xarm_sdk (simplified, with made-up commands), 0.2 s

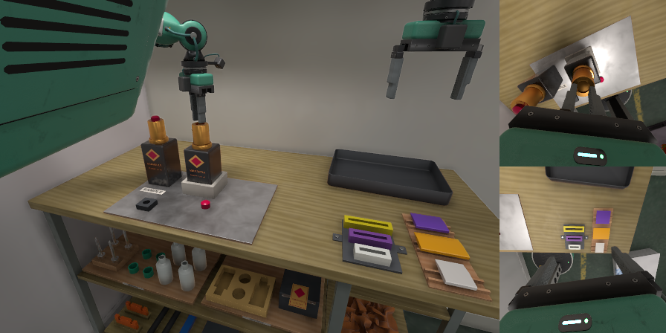R 462 -518 1141, 0 0 -100, 0 -100 0, 110. L 619 -9 1042, -1 1 -100, -70 -71 0, 23. Base. Camera -83 -240 1223, 90 11 -42, 12 -99 -1
right.set_servo_cartesian([462.2, -518.2, 1141.0, -179.9, 0.1, 0.0])
right.set_gripper_position(850)
left.set_servo_cartesian([618.9, -8.8, 1041.7, 179.9, 0.7, -44.5])
left.set_gripper_position(181)
base.move(0.0, 0.0, 0.0)

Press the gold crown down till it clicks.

right.set_servo_cartesian([462.2, -518.0, 1141.1, -179.9, 0.2, 0.0])
left.set_servo_cartesian([619.3, -8.9, 1041.3, 179.9, 0.6, -44.5])
left.set_gripper_position(172)
base.move(0.0, 0.1, 0.0)
